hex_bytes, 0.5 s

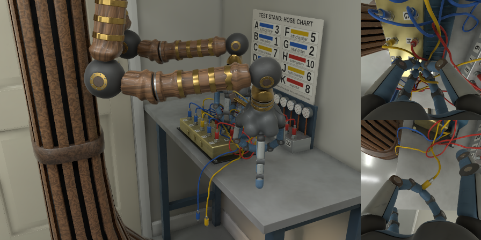R 218 516 1006, 5 94 34, 99 0 -13, 0, tips 0 -9 162, 118 0 176, 0 9 161, -128 0 172. L 169 539 1308, -8 100 -5, 38 7 92, 7, tips 0 13 178, 13 -2 177, -2 -14 179, -14 0 179. Camera 1485, -1 38 93, 100 3 0

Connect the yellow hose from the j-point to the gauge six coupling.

800800800800800800FFF8008008007D980080F8007F37F48008008006A194777B800800800FFF800800800800800800800800800800800800
